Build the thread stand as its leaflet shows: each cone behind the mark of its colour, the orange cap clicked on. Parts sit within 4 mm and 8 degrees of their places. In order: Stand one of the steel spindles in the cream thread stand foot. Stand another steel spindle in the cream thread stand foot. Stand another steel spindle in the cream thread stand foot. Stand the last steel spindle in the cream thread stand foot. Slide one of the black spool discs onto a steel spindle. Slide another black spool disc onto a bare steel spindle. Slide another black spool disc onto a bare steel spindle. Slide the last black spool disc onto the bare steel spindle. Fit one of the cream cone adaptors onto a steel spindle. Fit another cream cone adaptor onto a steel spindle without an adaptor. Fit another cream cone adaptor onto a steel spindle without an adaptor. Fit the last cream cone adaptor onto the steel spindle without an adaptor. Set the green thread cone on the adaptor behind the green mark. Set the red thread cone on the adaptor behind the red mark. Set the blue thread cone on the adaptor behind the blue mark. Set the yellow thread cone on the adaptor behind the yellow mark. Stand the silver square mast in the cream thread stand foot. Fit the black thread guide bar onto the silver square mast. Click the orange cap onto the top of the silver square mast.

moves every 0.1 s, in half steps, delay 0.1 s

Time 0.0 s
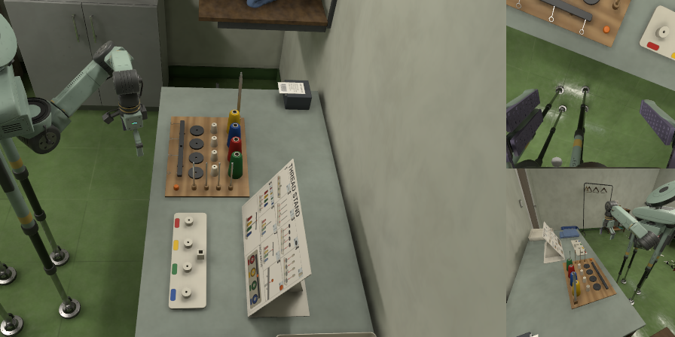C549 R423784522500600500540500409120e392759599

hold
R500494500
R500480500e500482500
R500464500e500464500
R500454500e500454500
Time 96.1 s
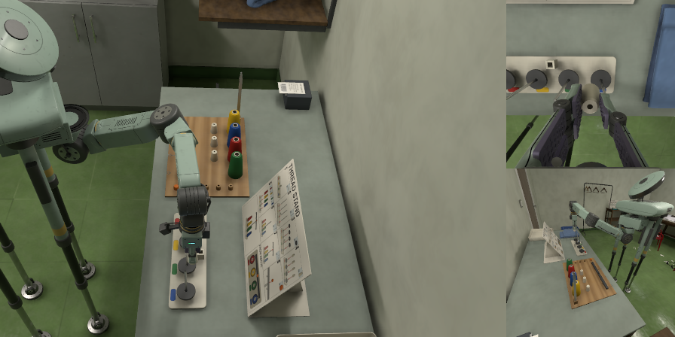C549 R478795424499600500506500400023e454751509

hold
hold
hold
R489502489
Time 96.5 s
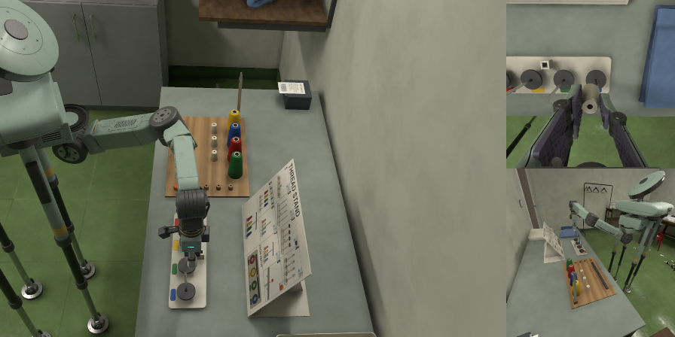C549 R478795423500600500506500400023e454751508

R478504480
R473506477
R482508484
R491512491
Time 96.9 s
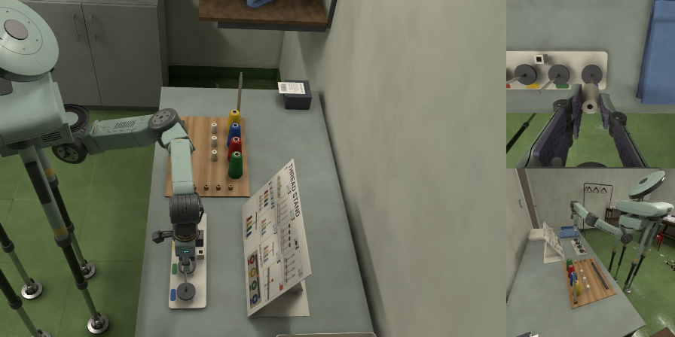C549 R474797419500600500506500400023e454751505

R496514496
R498512500
R500510500
R502508500
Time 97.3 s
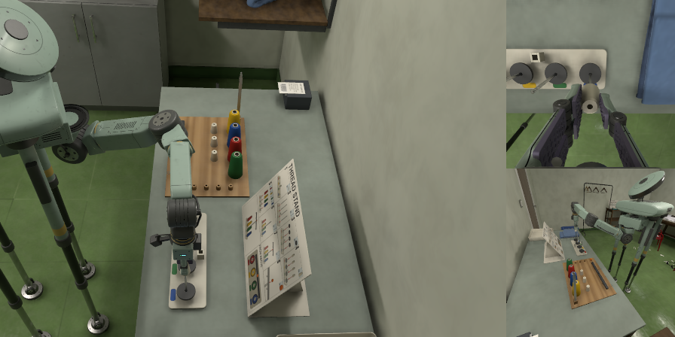C549 R473799418500600500506500400023e454752506

R500504500
hold
hold
R500518500
R500538500
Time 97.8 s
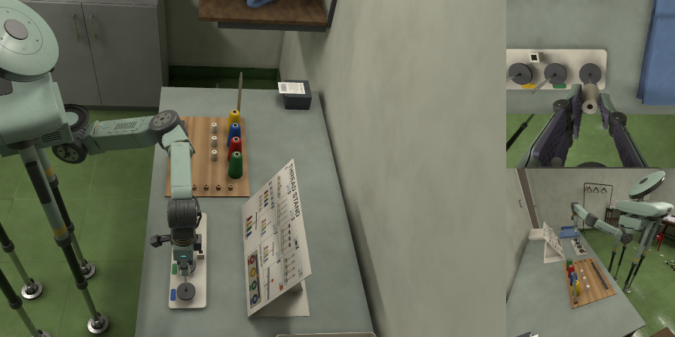C549 R473800418500600500506500400023e455753506

R500560500
R502572500
R500580500
R500576502e511526507
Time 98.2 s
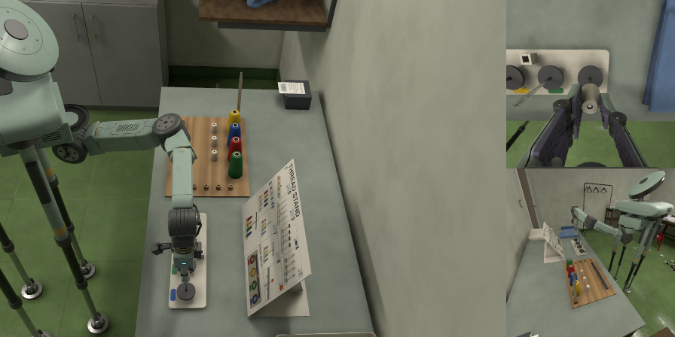C549 R473813418500600500506500400023e457759507

R500568500
R500554500
R500540500
R500524500
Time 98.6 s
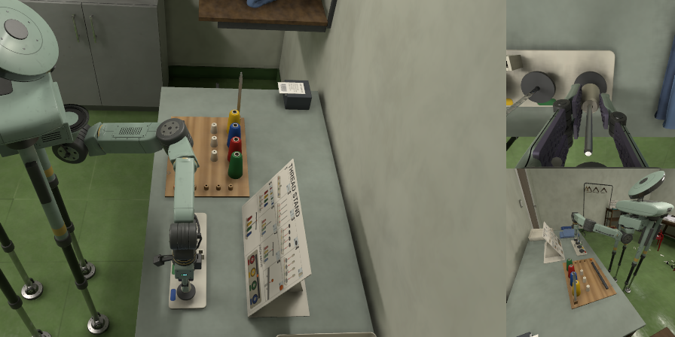C549 R473826418500600500506500400023e459764508

hold
R500502500
hold
hold
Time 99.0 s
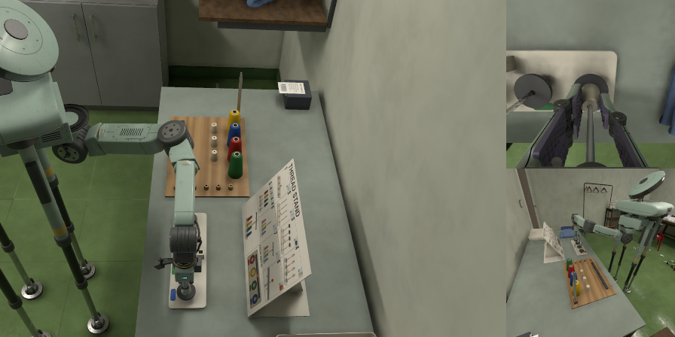C549 R473828418500600500506500400023e459764508

R500502500500500500513
hold
hold
hold
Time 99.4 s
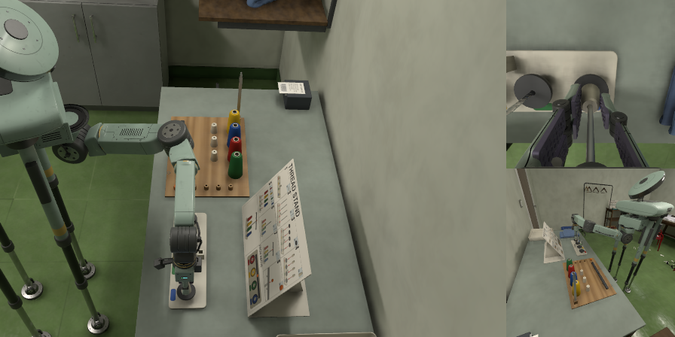C549 R473829418500600500506500400030e459765508

hold
hold
R500480500
R500458500
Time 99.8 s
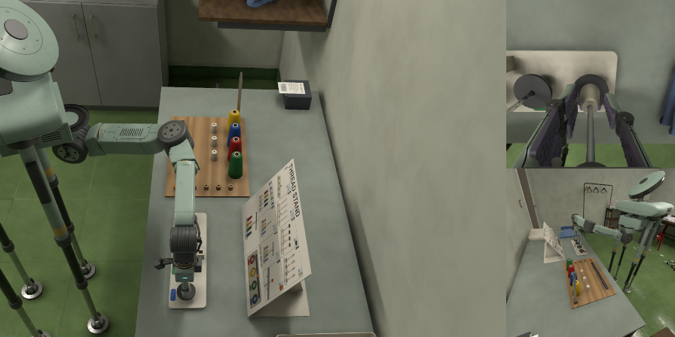C549 R473828418500600500506500400036e459764508

R500428500
R500408500
R500400504
R500402514500500500506
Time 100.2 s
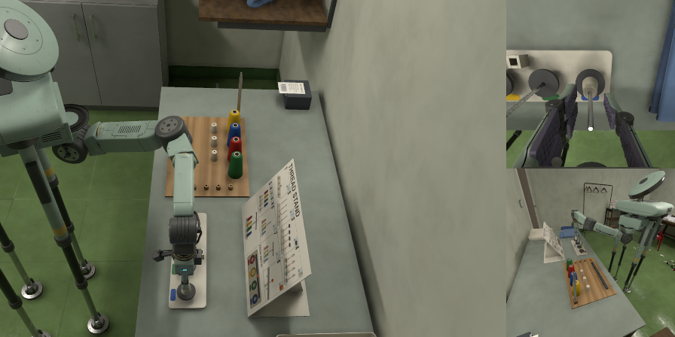C549 R473812418500600500506500400036e456756507

R503432542
R508458570
R510484595e506498588
R511496605e509516598
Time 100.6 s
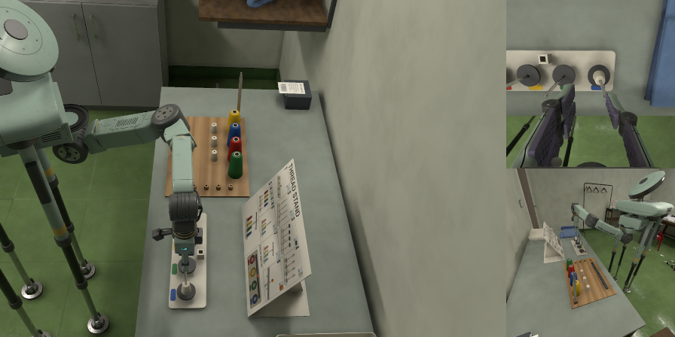C549 R474799429500600499506499400042e456752519

R512502611e503518604
R513502615
R510500614
R510500614
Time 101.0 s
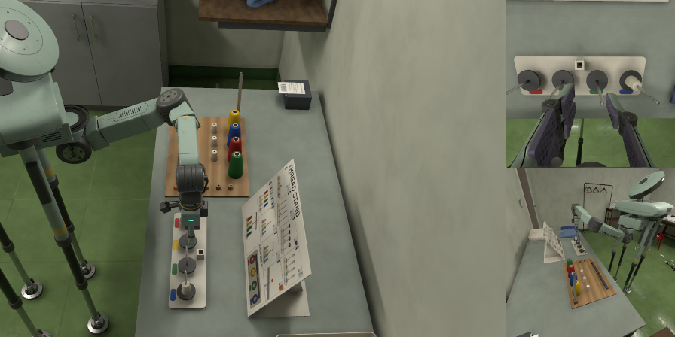C549 R477799452500600499506499400042e455754542

R510502614
R511502616
R511502616
R510502612e457506585
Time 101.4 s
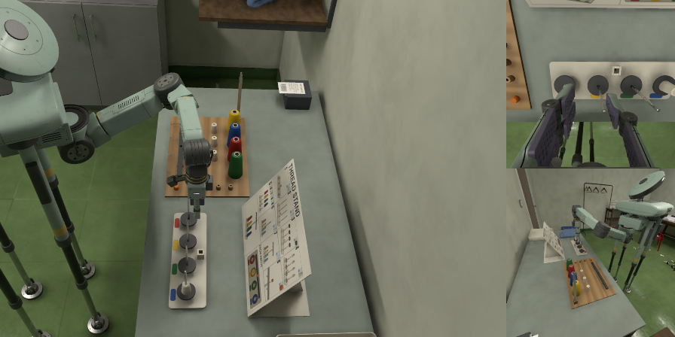C549 R479799478500600499506499400042e448757562

R512506611e449498582
R512508609
R510514612
R510522612
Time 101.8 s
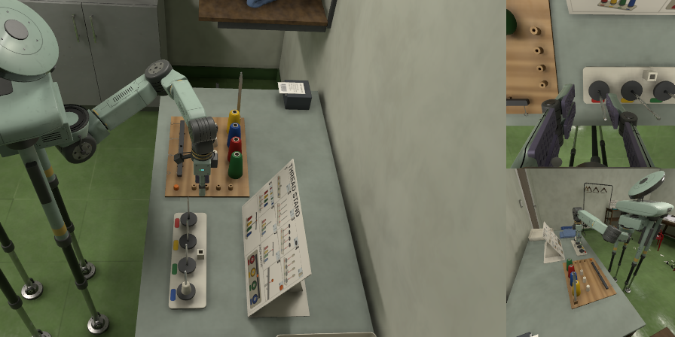C549 R481800499500600499506499400042e437759579

R512530607
R512536607
R509540606
R509540604e447524548
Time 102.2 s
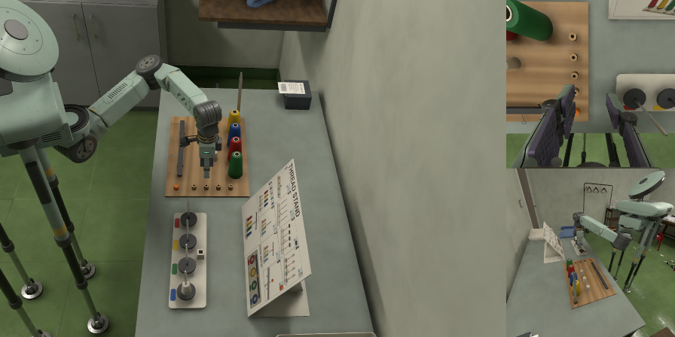C549 R484808524500600499506499400042e426766592

R509540602502500500500e444512542
R509542604e446514538
R509542604
R511540601
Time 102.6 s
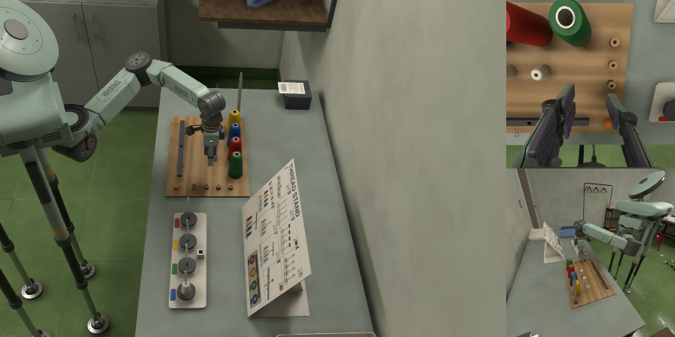C549 R485816543500600499506499400042e415770601

R509534587
R506530574
R506520552
R504514534
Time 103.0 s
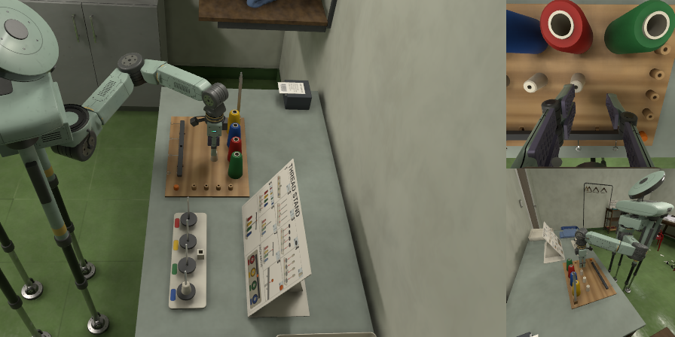C549 R487823560500600499506499400042e408775605

R502506516
hold
hold
hold
R500500500
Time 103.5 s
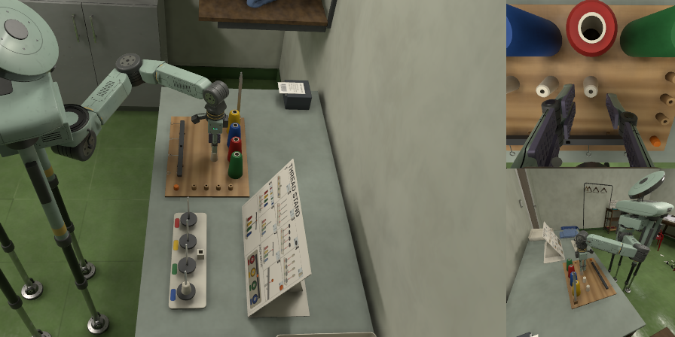C549 R487824564500600500506500400042e408775605

R500510500500500500496
R500526500
R502542500
R502546500
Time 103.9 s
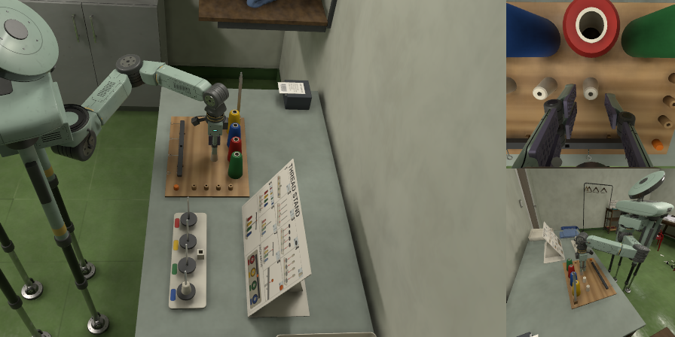C549 R487830564500600500506500400038e408777605

R500542500
R500528500
R500514500
hold
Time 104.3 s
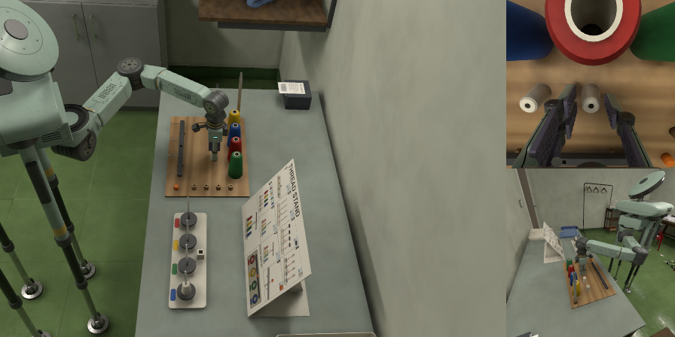C549 R487835564500600500506500400038e408781606

R500500500
R500500500500500500478
hold
hold
hold
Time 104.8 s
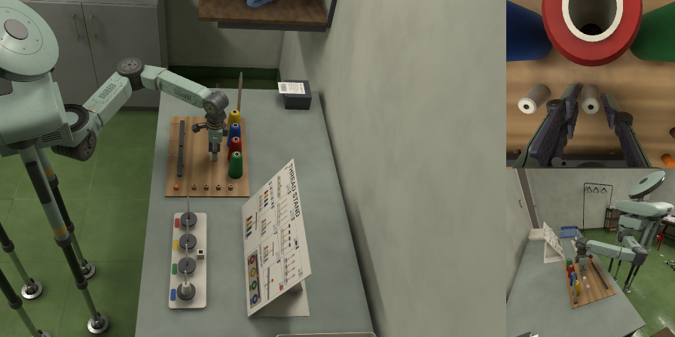C549 R487835563500600500506500400027e408781606

hold
hold
hold
R500500500500500500492
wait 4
R500482498
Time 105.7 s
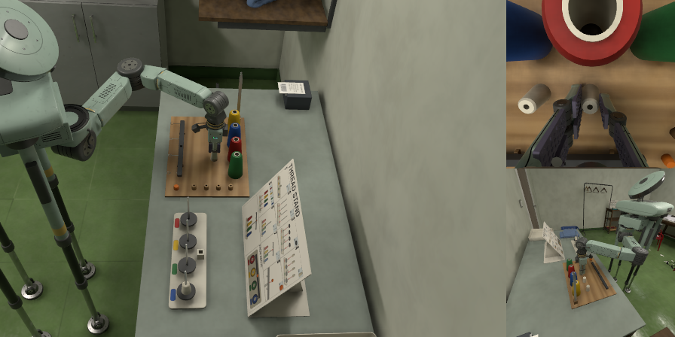C549 R487835563500600500506500400023e408781606

R499460492
R497440470
R494434444
R493436420
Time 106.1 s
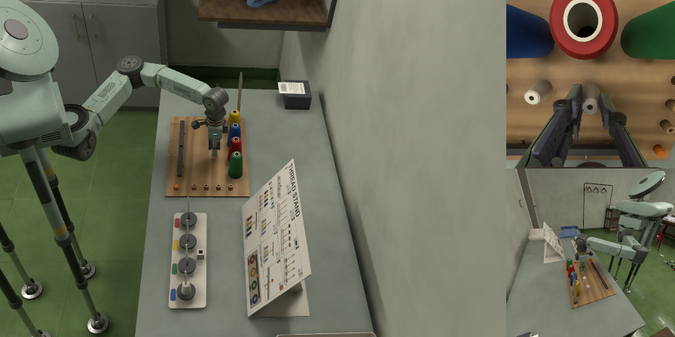C549 R487826560500600500506500400023e410775604

R492442404
R491448400
R491448398
R491448398
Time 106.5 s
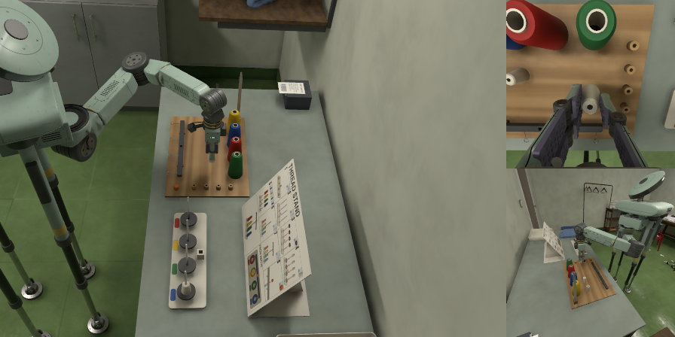C549 R485814540500600500506500400023e419767597

R491448402
R491448400
R491450400
R493454396
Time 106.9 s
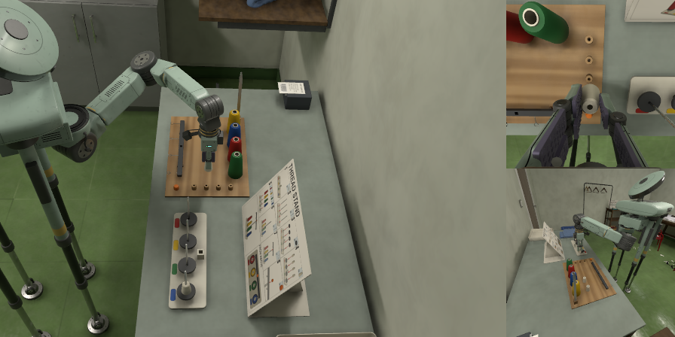C549 R483802517500600500506500400023e429759587

R492460392
R490472392
R490482390
R490490390
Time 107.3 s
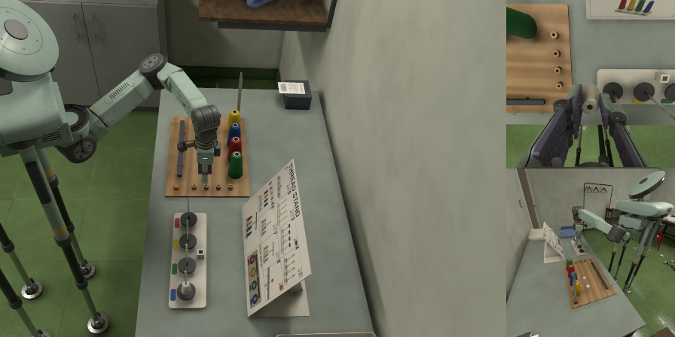C549 R481795494500600500506500400023e440753572

R490496386
R490500386
R490502386
R490502386e538504407
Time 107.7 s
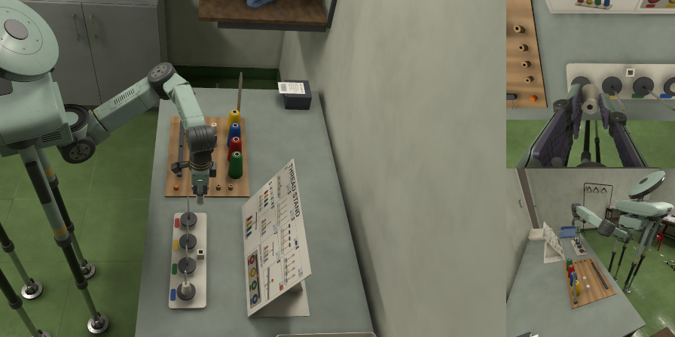C549 R479795473499600500506500400023e449750554

R490500390e538518405
R492500406e529516416
R493502418
R496502442
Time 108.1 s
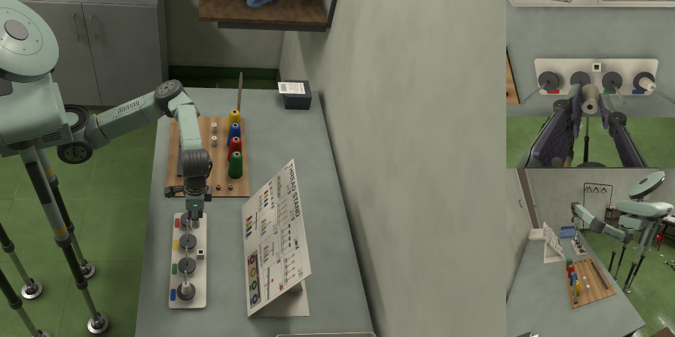C549 R477795452499600500506500400023e455752536

R498500464
R498500484
R499500494
hold
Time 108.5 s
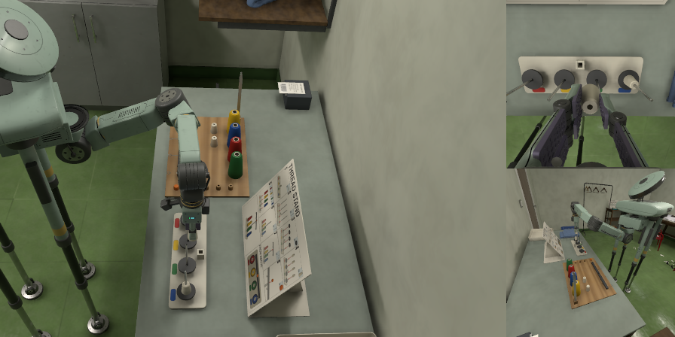C549 R477795445500600500506500400022e456752531

hold
R489502491
R478504480
R477506476
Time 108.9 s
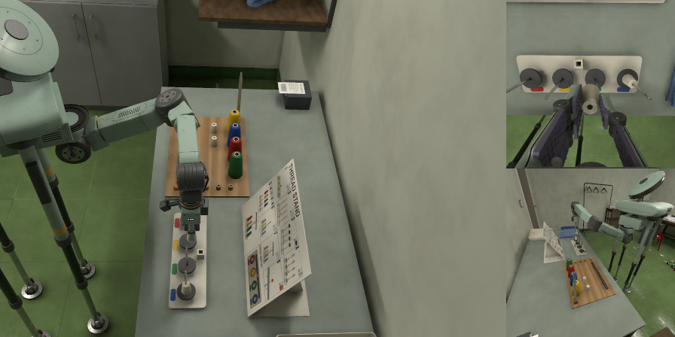C549 R475796443500600500506500400022e456752530

R484508484
R491512491
R496514496
R500512500
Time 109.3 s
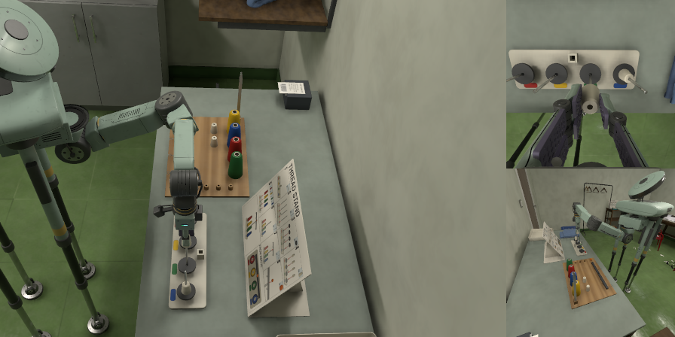C549 R472798441500600500506500400022e456753528

R500510500
R500506500
hold
hold
